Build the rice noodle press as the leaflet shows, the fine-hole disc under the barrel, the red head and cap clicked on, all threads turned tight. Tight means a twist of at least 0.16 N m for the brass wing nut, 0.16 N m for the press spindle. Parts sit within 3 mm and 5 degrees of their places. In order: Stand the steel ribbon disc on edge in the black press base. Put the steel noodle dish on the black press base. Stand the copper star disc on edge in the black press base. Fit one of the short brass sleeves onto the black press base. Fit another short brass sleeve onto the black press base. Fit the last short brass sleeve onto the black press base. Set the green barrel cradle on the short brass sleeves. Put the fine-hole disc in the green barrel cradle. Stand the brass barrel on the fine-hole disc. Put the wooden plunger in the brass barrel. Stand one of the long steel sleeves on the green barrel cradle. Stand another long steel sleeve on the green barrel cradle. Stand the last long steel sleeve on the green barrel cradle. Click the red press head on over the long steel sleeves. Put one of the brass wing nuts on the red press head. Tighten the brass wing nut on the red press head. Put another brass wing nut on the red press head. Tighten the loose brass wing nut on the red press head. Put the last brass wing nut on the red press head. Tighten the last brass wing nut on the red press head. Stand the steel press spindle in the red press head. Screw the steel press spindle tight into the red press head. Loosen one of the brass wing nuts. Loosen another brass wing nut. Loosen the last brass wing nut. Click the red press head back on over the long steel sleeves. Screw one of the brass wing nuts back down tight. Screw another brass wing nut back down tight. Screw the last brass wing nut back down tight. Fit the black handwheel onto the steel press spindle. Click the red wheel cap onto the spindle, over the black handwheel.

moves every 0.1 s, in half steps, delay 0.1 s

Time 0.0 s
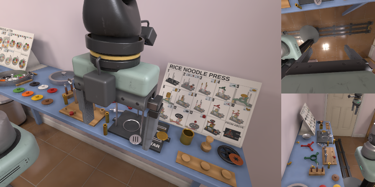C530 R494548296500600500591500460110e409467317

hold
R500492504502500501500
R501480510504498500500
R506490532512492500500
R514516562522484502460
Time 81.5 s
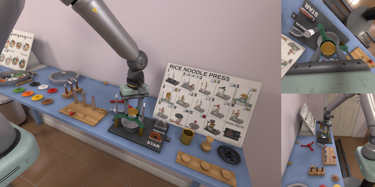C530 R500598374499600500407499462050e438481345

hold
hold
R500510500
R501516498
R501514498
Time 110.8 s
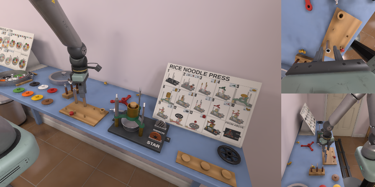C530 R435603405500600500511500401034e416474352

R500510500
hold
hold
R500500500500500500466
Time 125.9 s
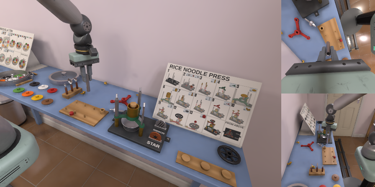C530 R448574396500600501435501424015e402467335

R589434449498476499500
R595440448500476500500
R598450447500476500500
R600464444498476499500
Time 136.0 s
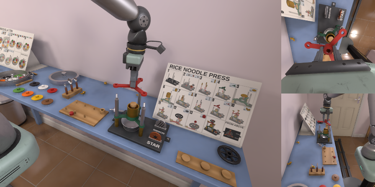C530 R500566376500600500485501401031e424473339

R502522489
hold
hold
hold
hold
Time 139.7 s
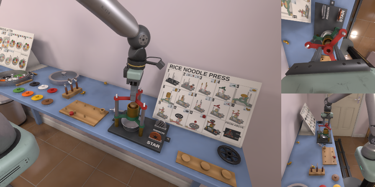C530 R501578374500600500486500401044e429475341

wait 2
R500476500
R499456502
R487456511
R471470525499502502510
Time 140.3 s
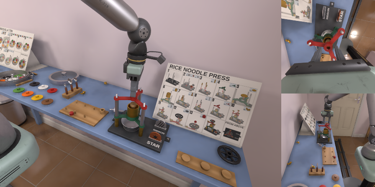C530 R500572374500600500486500401044e427474340

R445500544
R426528560500502500500
R416542569500504500500
R413546571
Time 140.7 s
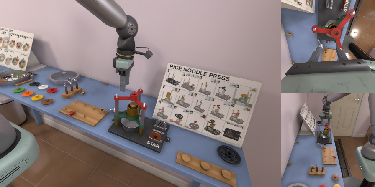C530 R487574385500600500484500401054e421472341

R413546571500502500500
R413544571500504500500
R413544571
R413546571500502500500
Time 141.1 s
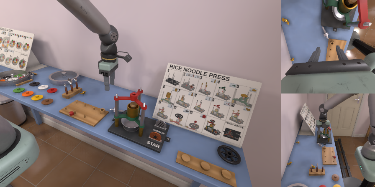C530 R468584401500600499482499402054e418472347

R413544571502502501500
R413544571502504501500
R413544571
R412546573500502500500
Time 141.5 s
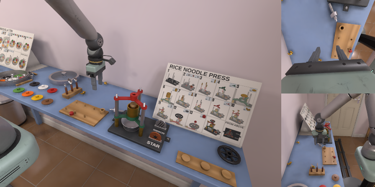C530 R449594416500600500479500402054e415475356

R413544571500504500500e487526556
R413544571e486528557
R416544569503502499500
R422546563503502499500
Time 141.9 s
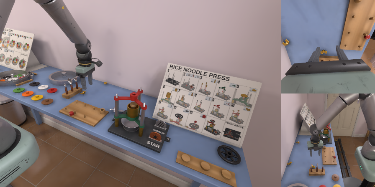C530 R430604432500600499477499403054e412481369

R446546542500502500500
R472542523
R490526508
R499510502
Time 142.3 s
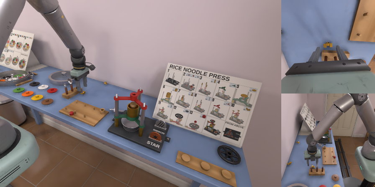C530 R419614440500600499476499403054e408487381

hold
hold
R500500500
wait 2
R503508499500490500500
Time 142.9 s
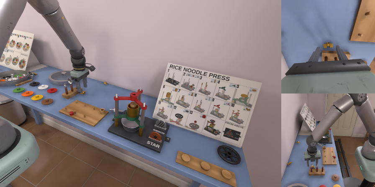C530 R420614441500600500476500403054e409488381

R504518498500480500500
R504528498500484500500
R501532498
R500528500
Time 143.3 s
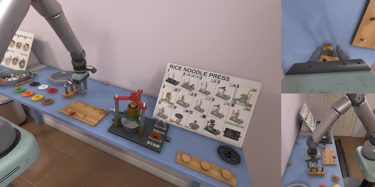C530 R420619440500600500486500401054e410490383

R500520500
hold
hold
R500502500
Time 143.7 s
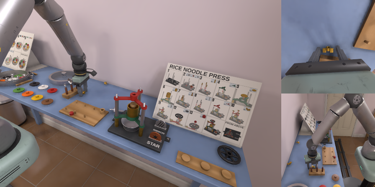C530 R420622440500600500486500401054e411492385

R500502500500500500460
R500500500500500500460
R500500500500500500460
R500502500500500500504
hold
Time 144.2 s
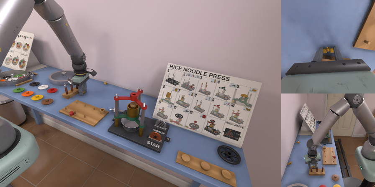C530 R420622440500600500486500401035e411492385

hold
hold
hold
hold
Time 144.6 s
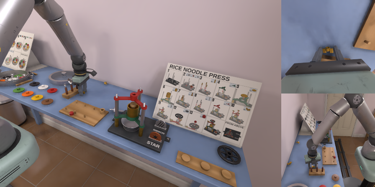C530 R420622440500600500486500401039e411492385

R500500500500500500515
hold
hold
hold
hold
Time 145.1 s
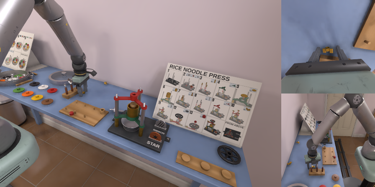C530 R420622440500600500486500401054e411492385

hold
hold
hold
R500488500
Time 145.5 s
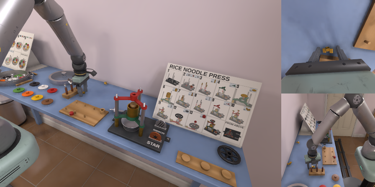C530 R420622440500600500486500401054e411492385

R500474500
R500466500
R500466500
R498478499
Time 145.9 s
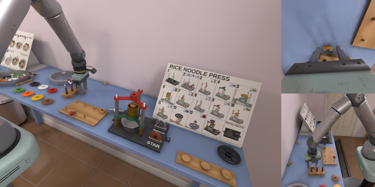C530 R420617440500600500486500401054e410490383

R498490499
hold
hold
hold
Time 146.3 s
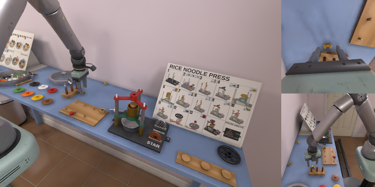C530 R420614440500600500486500401054e409488381

R499502502498488499500
R497506505498476499500
R498522503500480500500
R499538502
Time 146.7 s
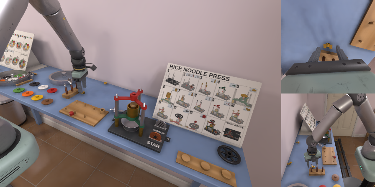C530 R419616441500600500497500400054e410489381

R500536500500498500500
R500524500
R500510500
hold
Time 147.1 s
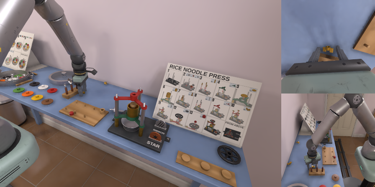C530 R420622441500600500499500400054e411492385

hold
R500500500500500500460
R500500500500500500460
R500500500500500500460
R500502500500500500490
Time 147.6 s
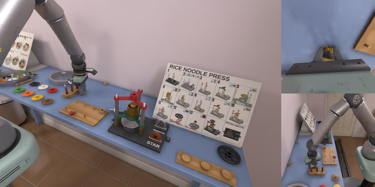C530 R419622441500600500499500400034e411492385

R500502500500500500490
R500500500500500500492
R500500500500500500477
hold
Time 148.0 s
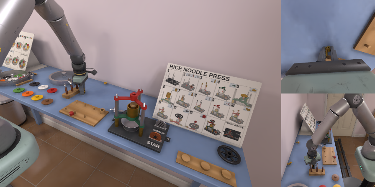C530 R419622441500600500499500400015e411492385

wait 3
R500480500
R503458499498498499500
R518440490494486494500
R537434478486472489500
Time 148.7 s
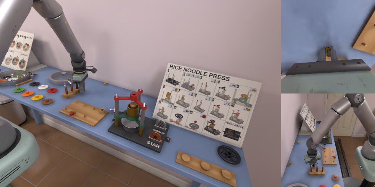C530 R420618441501600500500500400015e410490383

R565440462474454482500
R588452448463436475500
R599456441456428476500
R602454440450430479500e511500497
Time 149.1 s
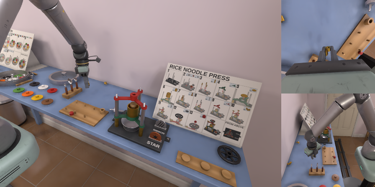C530 R433605433516598485532480407015e409485378

R604452441443432482500
R601452442440434487500
R599452441435438491500
R601450442431444494500
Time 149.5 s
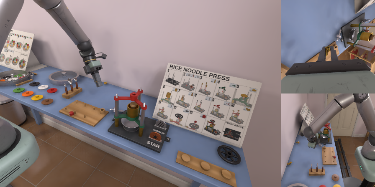C530 R455595419541583463566445450015e412485377

R600450444427448498500
R597450444423452503500
R597448444420458505500
R597448444417464506500
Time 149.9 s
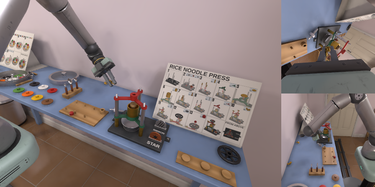C530 R476583407561557445574434513015e415488378

R597448444416470507500
R595448448415476509500
R589450449418482511500
R579460454426488511500e533526511
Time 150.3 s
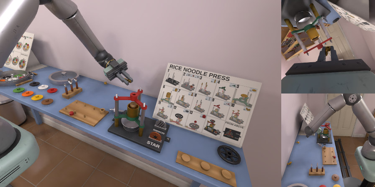C530 R497572394572523434569465563015e420492381

R555486468446494507500e531530514
R531514484469498505500
R513516494486500501500
R505506496496500500500
